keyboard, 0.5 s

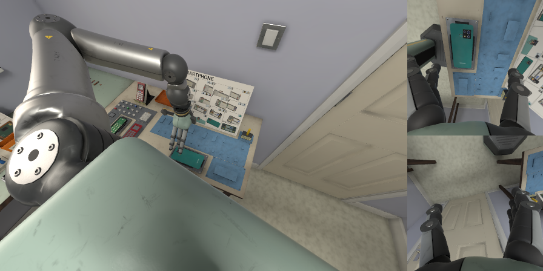R 521 287 1, 0 100 0, -84 0 55, 126, tips 0 -75 145, 23 74 147, 0 74 147, -23 74 147. L -80 531 345, 1 100 0, 39 0 92, 126, tips 0 75 145, 23 -103 129, 0 -74 147, -23 -102 129. Base. Head 33 58. Camera 1501, 0 85 53, 100 0 0

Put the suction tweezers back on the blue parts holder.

esc
